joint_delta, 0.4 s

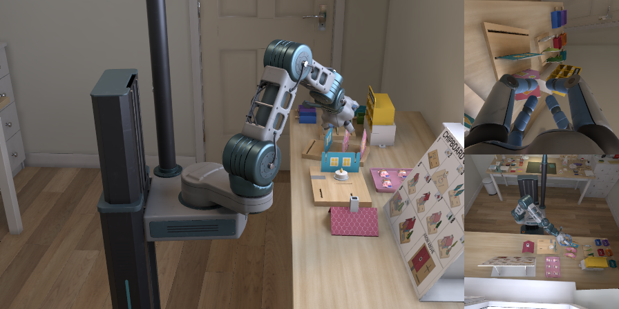R joints 43 -89 24 107 -16 -5 32, 516 369 165, 33 75 -58, 81 8 58, 30, tips 0 -24 158, 24 0 158, 0 25 158, -25 0 157. Torso joints 542. Base. Camera 108 -1387 856, 2 91 -42, 100 -3 -2

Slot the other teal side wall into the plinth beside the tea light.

R421487557469565458546499i500500500m500501500r500500500 B500500500
